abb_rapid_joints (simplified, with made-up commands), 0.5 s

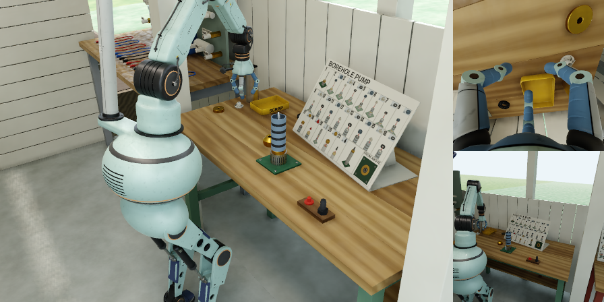R joints -12 35 96 -3 41 -18, 498 112 116, 0 0 -100, 85 53 -1, 62, tips 0 -39 146, 34 19 147, -34 20 146. Torso joints 274. Base. Camera -880 -1169 880, 61 62 -49, 69 -72 -6
MoveAbsJ [-12.3,35.5,96.4,-2.8,40.6,-18.1], v10, fine, tool0;
g_MoveTo 62.0;
Set_thumb [0.0,-39.1,146.3];
Set_index [33.6,19.1,146.6];
Set_middle [-33.9,19.7,146.3];
Set_torso [274.2];
Set_base [0.0,0.0,0.0];

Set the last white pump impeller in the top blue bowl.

MoveAbsJ [-19.2,48.6,76.4,-3.0,47.4,-4.0], v300, fine, tool0;
g_MoveTo 62.2;
Set_thumb [0.0,-39.4,146.3];
Set_index [34.2,19.4,146.5];
Set_middle [-34.3,20.1,146.3];
